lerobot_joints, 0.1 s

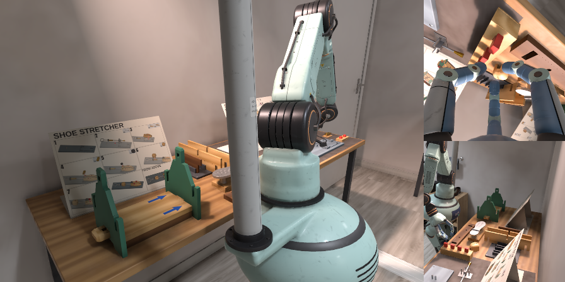R joints 74 38 114 72 41 130, 245 -437 107, 57 1 -82, -5 100 -2, 29, tips 0 -22 146, 19 11 147, -19 11 147. Torso joints 299. Base. Camera -367 546 510, 72 -63 -30, -66 -75 -1
{"j1.pos": 74.3, "j2.pos": 38.4, "j3.pos": 114.0, "j4.pos": 72.0, "j5.pos": 41.5, "j6.pos": 129.9, "grip.pos": 20, "thumb_x.pos": 0.0, "thumb_y.pos": -22.5, "thumb_z.pos": 146.3, "index_x.pos": 19.5, "index_y.pos": 11.0, "index_z.pos": 146.6, "middle_x.pos": -19.3, "middle_y.pos": 11.4, "middle_z.pos": 146.6, "t1.pos": 298.9, "forward.pos": 0.0, "left.pos": 0.0, "turn_left.pos": 0.0}

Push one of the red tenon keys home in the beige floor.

{"j1.pos": 75.0, "j2.pos": 40.1, "j3.pos": 112.2, "j4.pos": 72.3, "j5.pos": 42.0, "j6.pos": 132.7, "grip.pos": 20, "thumb_x.pos": 0.0, "thumb_y.pos": -22.5, "thumb_z.pos": 146.3, "index_x.pos": 19.2, "index_y.pos": 11.3, "index_z.pos": 146.2, "middle_x.pos": -19.8, "middle_y.pos": 11.6, "middle_z.pos": 146.0, "t1.pos": 299.0, "forward.pos": 0.0, "left.pos": 0.0, "turn_left.pos": 0.0}
